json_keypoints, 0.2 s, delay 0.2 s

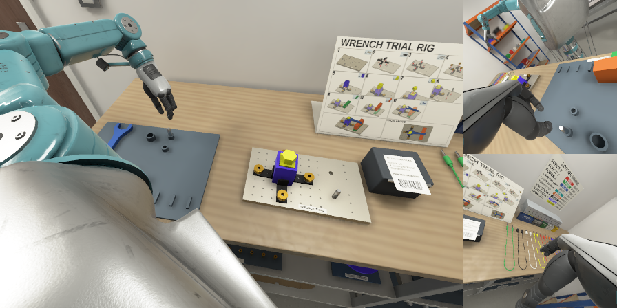R 537 -279 345, 1 1 -100, 100 0 1, 96, tips 15 -12 123, 21 106 124, 4 106 125. L 277 568 119, 1 -5 -100, -17 98 -6, 14, tips 15 -26 124, 15 -68 125, 7 -44 75. Base. Head 50 50. Camera 104 59 518, 42 49 -76, 76 -65 0
{"right": {"points": [536.1, -279.8, 465.1, 478.9, -278.8, 344.7, 594.9, -279.1, 345.5], "thumb": [15.0, -12.0, 123.1], "index": [21.2, 105.6, 124.2], "middle": [4.1, 106.3, 125.3]}, "left": {"points": [276.0, 574.1, 238.9, 274.0, 584.4, 118.1, 279.9, 550.7, 120.0], "thumb": [15.2, -26.5, 123.8], "index": [15.5, -67.6, 125.2], "middle": [6.6, -44.0, 74.6]}, "base": [0.0, 0.0, 0.000], "head": [0.868, 0.867]}

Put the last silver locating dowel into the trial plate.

{"right": {"points": [536.7, -279.9, 464.5, 479.3, -279.0, 344.2, 595.3, -279.3, 344.8], "middle": [4.0, 106.3, 125.3]}, "left": {"points": [274.7, 580.9, 201.6, 272.2, 592.3, 80.9, 278.1, 558.6, 82.5], "thumb": [15.4, -26.4, 123.7], "index": [15.4, -67.7, 125.2], "middle": [6.6, -44.0, 74.7]}, "base": [0.0, -0.2, 0.000], "head": [0.866, 0.866]}
